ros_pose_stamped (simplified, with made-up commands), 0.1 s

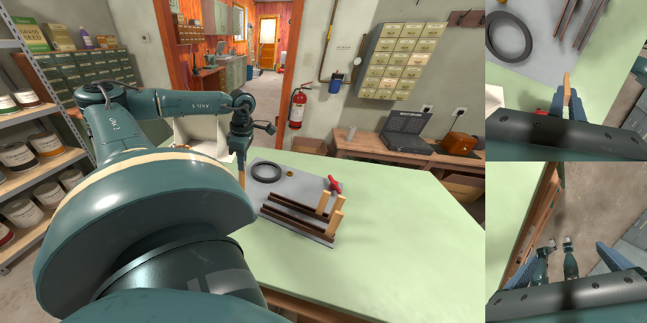R 379 -171 1079, 0 0 -100, 0 -100 0, 110. L 284 498 1037, 0 -1 -100, -69 -72 0, 11. Base. Head 63 35. Camera 69 78 1389, 37 72 -58, 89 -46 0
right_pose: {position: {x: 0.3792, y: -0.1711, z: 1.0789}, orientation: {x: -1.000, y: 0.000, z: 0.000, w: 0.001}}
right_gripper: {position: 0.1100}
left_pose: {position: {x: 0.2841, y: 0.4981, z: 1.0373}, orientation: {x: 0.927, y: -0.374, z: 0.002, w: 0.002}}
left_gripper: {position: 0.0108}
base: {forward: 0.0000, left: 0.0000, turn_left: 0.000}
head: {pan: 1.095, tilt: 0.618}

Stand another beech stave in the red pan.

right_pose: {position: {x: 0.3793, y: -0.1712, z: 1.0788}, orientation: {x: -1.000, y: 0.000, z: 0.000, w: 0.000}}
left_pose: {position: {x: 0.2387, y: 0.5407, z: 1.0402}, orientation: {x: 0.938, y: -0.345, z: -0.002, w: 0.001}}
left_gripper: {position: 0.0005}
base: {forward: 0.0001, left: 0.0000, turn_left: 0.000}
